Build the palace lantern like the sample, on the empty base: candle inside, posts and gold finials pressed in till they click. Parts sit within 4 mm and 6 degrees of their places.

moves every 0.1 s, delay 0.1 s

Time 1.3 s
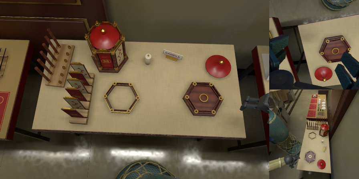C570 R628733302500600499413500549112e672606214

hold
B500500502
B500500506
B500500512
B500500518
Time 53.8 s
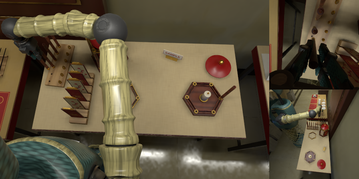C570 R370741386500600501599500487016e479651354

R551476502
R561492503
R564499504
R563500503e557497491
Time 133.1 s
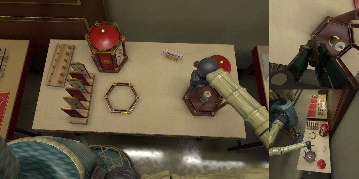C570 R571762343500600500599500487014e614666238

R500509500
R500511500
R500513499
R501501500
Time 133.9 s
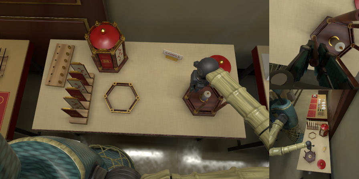C570 R572762343500600500599500487013e614666238

hold
hold
R500499500
hold
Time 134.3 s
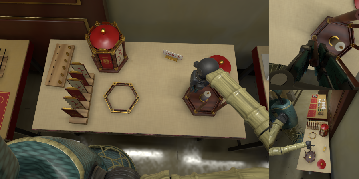C570 R571762343500600500599500487013e614666238

R499498499
hold
hold
hold
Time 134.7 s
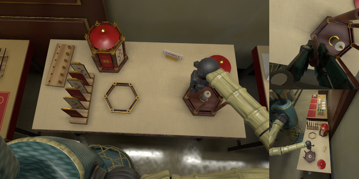C570 R571762343500600500599500487013e615666237

R499497500
R499494500
R499495500
hold
hold
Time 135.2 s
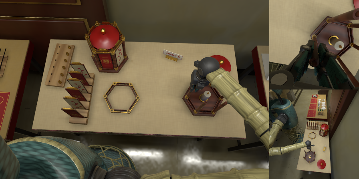C570 R571760343500600500599500487013e615666237

hold
R500501501
R500503502
R500504501
R499505500
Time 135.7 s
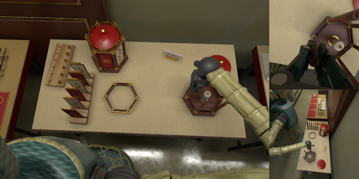C570 R572762343500600500599500487013e614666238

R499505500
R499505500
R499505500
R499505500
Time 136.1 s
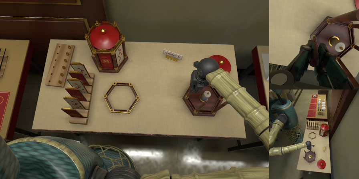C570 R572764343500600500599500487013e614666239

R499505500
R499505500
R500507500
R499508500
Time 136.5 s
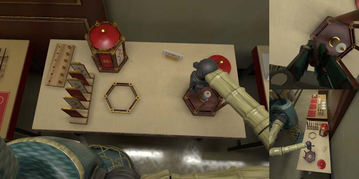C570 R572765343500600500599500487013e614666239

R499511500
R499513500
R500501501
R500501500
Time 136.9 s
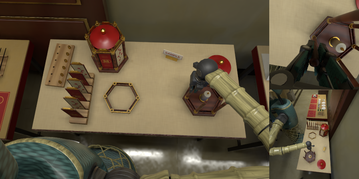C570 R572765343500600500599500487013e614666239

hold
hold
hold
hold
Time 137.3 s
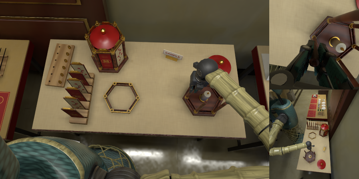C570 R572765343500600500599500487013e614666239

R500500500
hold
hold
hold
hold
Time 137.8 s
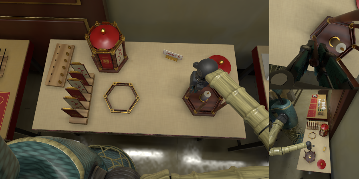C570 R572765343500600500599500487013e614666239

hold
hold
hold
R499500500500500500525
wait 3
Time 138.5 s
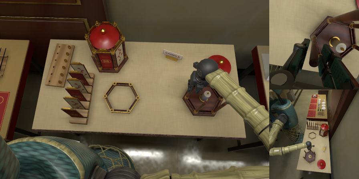C570 R572765343500600500599500487038e614666239

R499498500
R499490500
R499481500
R496474499
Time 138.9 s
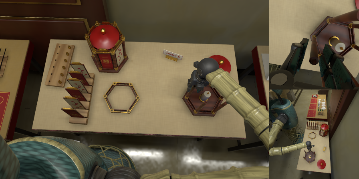C570 R572761343500600500599500487038e614665238

R491471499500499500500
R475477499500496499500
R456485498500493499500
R442492497500492500500
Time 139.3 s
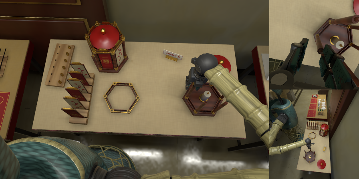C570 R559751343501600500600499494038e614662239

R436496496500491500500
R436498495499491500500e493486536
R436499495499491501500
R437500496500491501500
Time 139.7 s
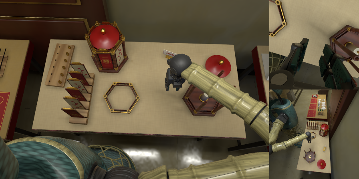C570 R535750341501600500600499505038e610655255

R437501496500491501500
R437500496500491501500
R436499496500491501500e475487554
R436500496500491501500e472490556
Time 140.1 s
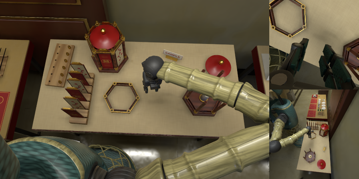C570 R508750339501600500598499519038e601648278

R437501496499491501500e468490557
R437504496499491501500e464491558
R437508496500491501500e459496558
R439517496500491501500e455504559
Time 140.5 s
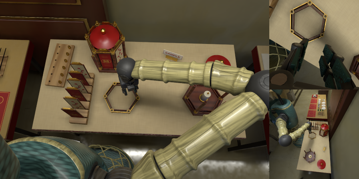C570 R478753337501600500594499533038e585644303

R444527496500492501500e455513556
R452538497500493501500e457523551
R460547497500494501500e462531544
R470553498500496501500e470538535
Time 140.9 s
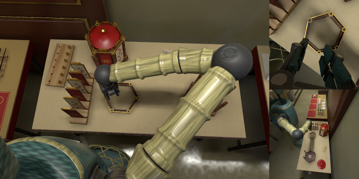C570 R459770335501600499591499542038e566652326

R479558499501497501500
R487557500501498501500
R492554500
R497543500
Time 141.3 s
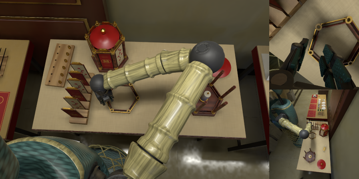C570 R454793335501600500590500545038e556669336

R499529499
R500515499
R500505500
hold
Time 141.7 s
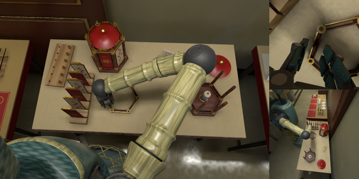C570 R454799335500600500590500545038e554675337

hold
R500509501
R501517502
R501521502
R501520501e499518500
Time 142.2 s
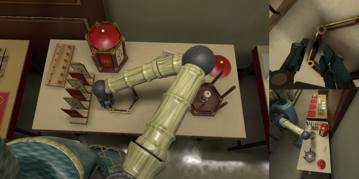C570 R454804335500600500590500544038e553679337

R500516499
R500510500
hold
hold
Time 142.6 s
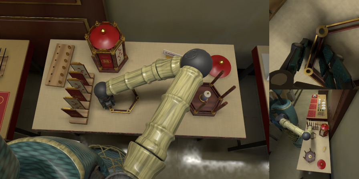C570 R455810335500600500590500544038e553684337

R499500500
hold
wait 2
R500500500500500500462
hold
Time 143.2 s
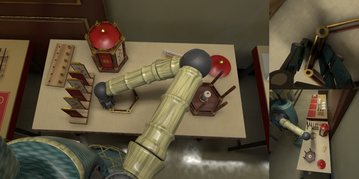C570 R454810336500600500590500544037e553684337

hold
hold
hold
hold
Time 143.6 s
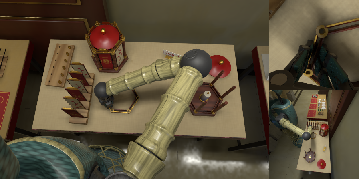C570 R454810336500600500590500544016e553684337

R500493500
R500481500
R500466500
R501453500
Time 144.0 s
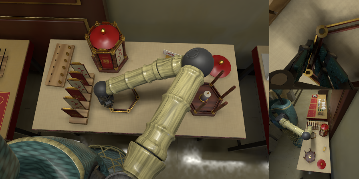C570 R455800335500600500590500544016e555678337

R504443499e514459489
R507438499
R511437500
R515437500
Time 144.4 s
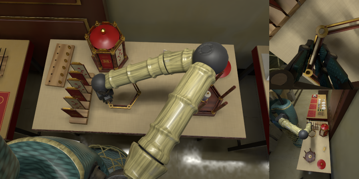C570 R458776335500600501590500544016e562658330

R521441500e528460468
R529443500e534465460
R538450499e540471452
R547459498
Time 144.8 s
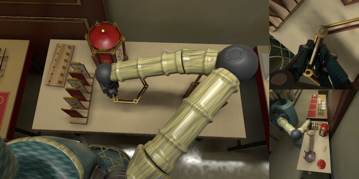C570 R472750335499600501589500545016e576643313

R554471498
R560482499
R563491499e542511436
R565497498e540518434
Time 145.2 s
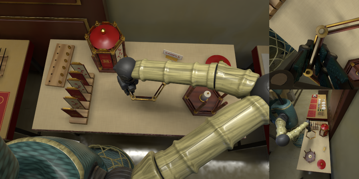C570 R494743335499600500589501545016e596642286

R565500497e534520435
R565500498e528521437
R565500499500499498500
R565501498
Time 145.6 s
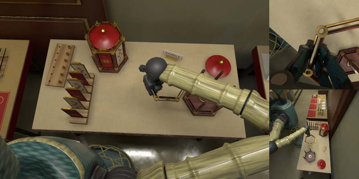C570 R522743334499600500589501545016e609652257

R565501498
R565500498
R566501498
R565502498
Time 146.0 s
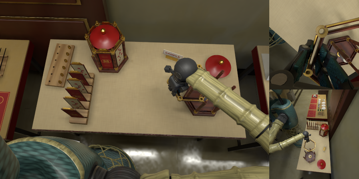C570 R550743333499600500589501546016e614662234

R563504498
R558507498
R546510499
R529513499
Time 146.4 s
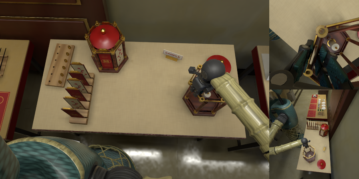C570 R574746332499600500589501546016e615671221

R514511500
R504505500
hold
hold
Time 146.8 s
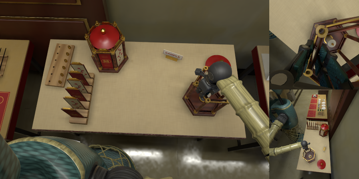C570 R577749332500600500589500546016e615672220

hold
R500501500
R500504500
R499505500500499500500
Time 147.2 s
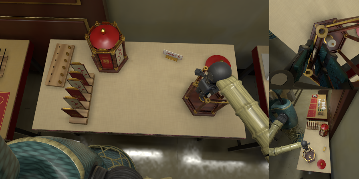C570 R577750332500600500589500546016e615672220

R499504500
R499504500
R499505499
R499505500
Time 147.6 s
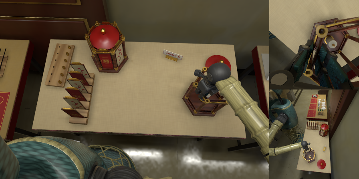C570 R577753332499600500589501546016e615672220

R499505500
R499506499
R499499500500500500500
hold
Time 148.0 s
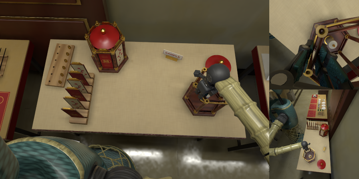C570 R577754332500600500589500546016e615672220

hold
hold
hold
hold
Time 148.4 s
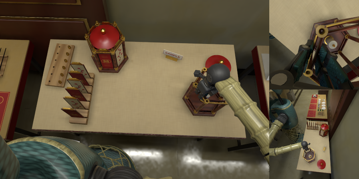C570 R577754332500600500589500546016e615672220

R499499499500500499516
hold
R499499500499499500500
R499500500
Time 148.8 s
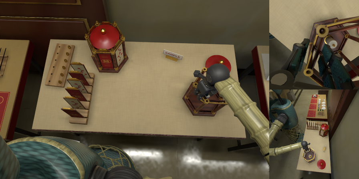C570 R577753332500600499589500546033e615672221

R499500500500500500500
R499493500
R499481500
R487475501500501500500
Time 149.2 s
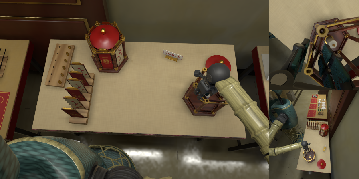C570 R577749332500600500589500546033e615672220

R469477504500503500500
R452483506500504500500
R442489508500505500500
R438494508499505500500
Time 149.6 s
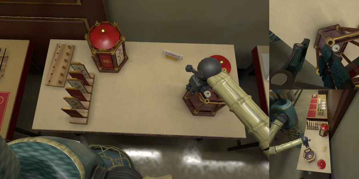C570 R559742334500600500591500541033e615664230

R437496507499505501500
R437499507500505501500e491474549
R437500507500505501500e487476554
R436500508500506501500
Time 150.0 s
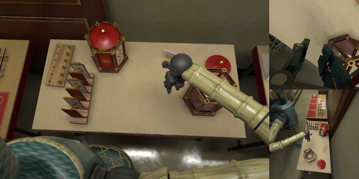C570 R529742337501600499594500533033e610651252

R436500509500506501500
R436500508500505501500
R437500507500505501500e472482559
R437500508501505501500
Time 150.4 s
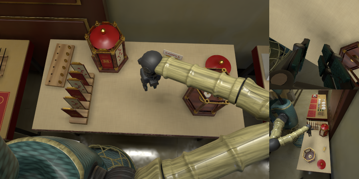C570 R502742341501600499597499525033e599641279

R437500509500505501500
R437500509500506501500
R436500509500506501500e456490556
R436500510500505501500e454494553
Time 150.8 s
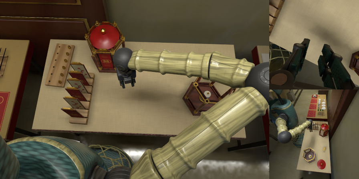C570 R476742344501600499599499517033e580634304

R438500511500505501500e452495549
R438500511501506501500
R437500511501506501500
R436501511500505501500
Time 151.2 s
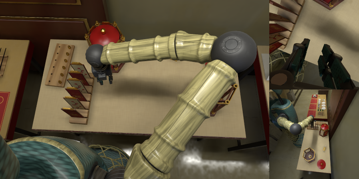C570 R453742348501600500600499510033e557631325

R437500513500505501500
R438500514500505501500e446504532
R438500515501506501500e446506529
R438500516501506501500
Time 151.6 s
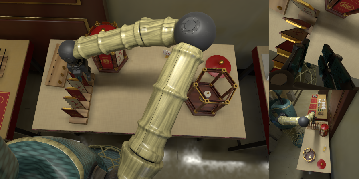C570 R426742353501600499600499502033e532632339

R439500518500505501500
R440503520500505501500
R442508521501505501500
R445518521501505501500
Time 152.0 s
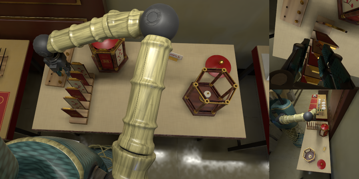C570 R401744361501600499600499494033e508635348

R451530519501505501500
R460543516501504501500
R469552513501503501500
R479558510
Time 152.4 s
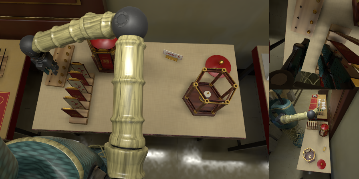C570 R381764368501600499599499488033e488648353

R486560507501501501500
R491558504
R495554503
R498544502
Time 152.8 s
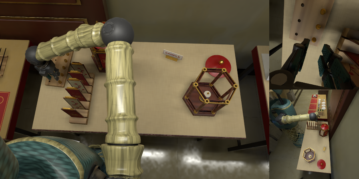C570 R378788369500600499599499487033e479665356

R500532502
R501518500
R501507500
hold
